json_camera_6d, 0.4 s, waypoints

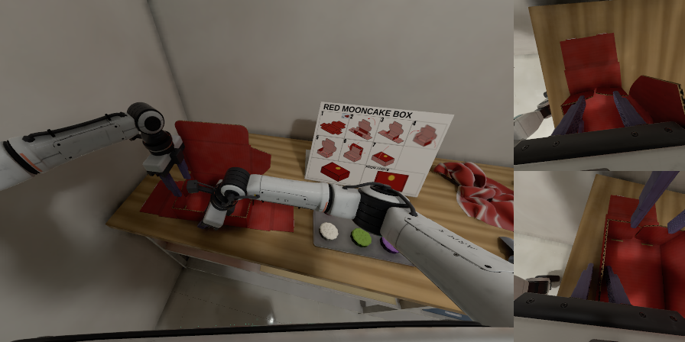R -177 165 574, -50 52 69, 14 -74 66, 29. L -261 47 598, 0 66 75, 14 -74 65, 65. Base. Head -2 48. Camera 1356, 0 -67 -74
{"right": {"position": [-0.177, 0.165, 0.574], "rotation": [-0.855, -0.429, -0.291, 0.143, -0.736, 0.662], "gripper": 0.029}, "left": {"position": [-0.261, 0.047, 0.598], "rotation": [-0.990, -0.107, 0.096, 0.144, -0.742, 0.654], "gripper": 0.065}, "base": [0.000, 0.000, 0.000], "head": [-0.031, 0.839]}

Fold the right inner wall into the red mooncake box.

{"right": {"position": [-0.169, 0.141, 0.549], "rotation": [-0.856, -0.429, -0.287, 0.147, -0.736, 0.661], "gripper": 0.030}, "left": {"position": [-0.264, 0.065, 0.606], "rotation": [-0.990, -0.108, 0.095, 0.144, -0.717, 0.682], "gripper": 0.066}, "base": [0.000, 0.000, 0.001], "head": [-0.031, 0.838]}
